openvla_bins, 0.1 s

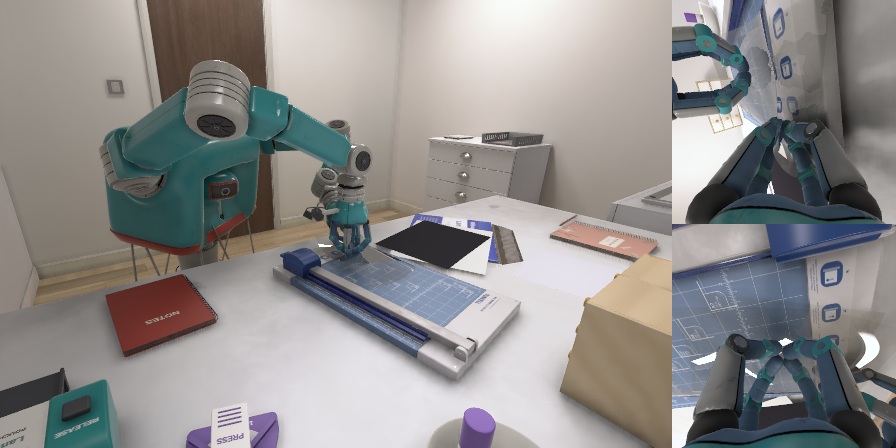R 32 63 797, -1 94 34, 19 -33 93, 8, tips 0 -13 118, 8 0 116, 0 9 116, -10 0 117. L 44 45 885, 36 76 -53, -80 55 23, 0, tips 0 3 121, 5 0 126, 0 -8 127, -5 0 123. Camera 376, 1 -94 -34

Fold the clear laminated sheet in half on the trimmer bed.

125 131 126 128 127 128 6 128 109 139 155 128 147 128 154 146 102 128 145 128 128 128 128 128 128 0 128 128 128 128 128 128 128 128 128 128 128 128
